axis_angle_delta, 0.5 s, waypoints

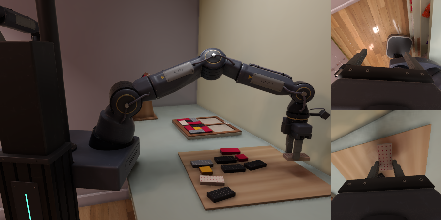R 109 -800 76, 0 0 -100, -99 -12 0, 38. L 340 286 314, 0 0 -100, 0 -100 0, 110. Base. Camera -722 -454 436, 96 13 -25, 14 -99 -1

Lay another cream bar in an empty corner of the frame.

right position: 17.9 9.0 1.0; rotation: 0.04 0.01 1.00 7.5; gripper: 3.2
left position: 0.1 0.0 0.0; rotation: -0.98 -0.20 0.00 0.1
base: 0.0 0.0 0.0
